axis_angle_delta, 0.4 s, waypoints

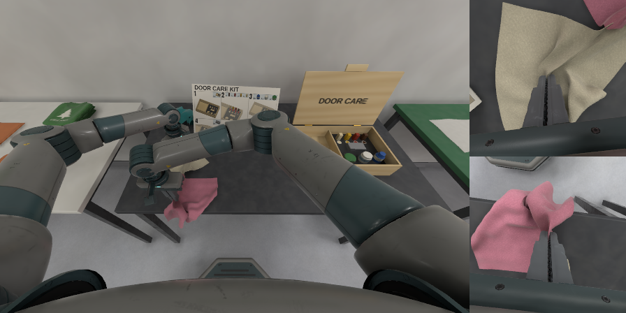R 404 235 71, 6 -1 -100, 2 100 0, 2. L 639 258 15, -6 0 -100, -89 45 6, 2. Base. Head 0 52. Camera 131 3 682, 61 0 -79, 0 -100 0

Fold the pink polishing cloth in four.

right position: -2.3 -0.6 0.4; rotation: 0.05 0.98 0.21 3.7; gripper: 0.0
left position: 1.7 0.2 -0.4; rotation: 0.02 -0.90 0.43 4.3; gripper: 0.0
base: 0.0 0.0 0.0
head: 0.2 0.0
